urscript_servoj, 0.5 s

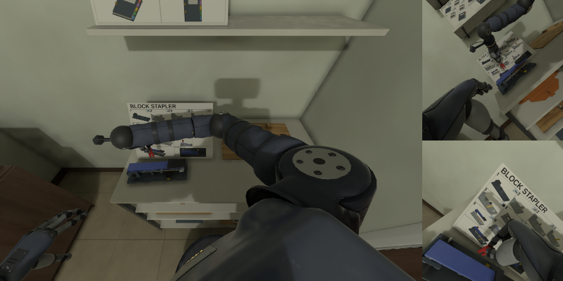R joints 65 19 -76 90 30 -103 99, 590 -86 952, -1 0 -100, 79 -61 -1, 0, tips 16 39 124, 16 53 126, 6 45 62, -10 43 56, -22 42 51. L joints 106 81 -144 124 -130 -5 -163, 424 225 957, 28 -32 -91, -58 70 -42, 96, tips 15 12 123, 21 -106 124, 4 -106 125, -13 -107 122, -28 -104 102. Torso joints 760. Base. Head -41 49. Camera 109 -50 1468, 49 -42 -76, -65 -76 0
servoj([1.1339, 0.3276, -1.3280, 1.5645, 0.5240, -1.7893, 1.7205]) # right
rq_move(255) # right
set_thumb([0.016, 0.039, 0.124]) # right
set_index([0.016, 0.053, 0.126]) # right
set_middle([0.006, 0.045, 0.062]) # right
set_ring([-0.010, 0.043, 0.056]) # right
set_little([-0.022, 0.042, 0.051]) # right
servoj([1.8562, 1.4125, -2.5219, 2.1632, -2.2692, -0.0865, -2.8391]) # left
rq_move(0) # left
set_thumb([0.015, 0.012, 0.123]) # left
set_index([0.021, -0.106, 0.124]) # left
set_middle([0.004, -0.106, 0.125]) # left
set_ring([-0.013, -0.107, 0.122]) # left
set_little([-0.028, -0.104, 0.102]) # left
set_torso([0.760])
set_base([0.000, 0.000, 0.0000])
set_head([-0.7071, 0.8624])

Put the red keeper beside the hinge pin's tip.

servoj([1.1811, 0.0503, -1.3515, 1.1598, 0.4999, -1.6645, 1.6658]) # right
set_thumb([0.020, 0.053, 0.119]) # right
set_index([0.019, 0.038, 0.119]) # right
set_middle([0.006, 0.044, 0.063]) # right
set_ring([-0.010, 0.044, 0.055]) # right
servoj([1.8388, 1.4130, -2.5044, 2.1640, -2.2619, -0.0838, -2.8482]) # left
set_base([0.000, 0.000, 0.0002])
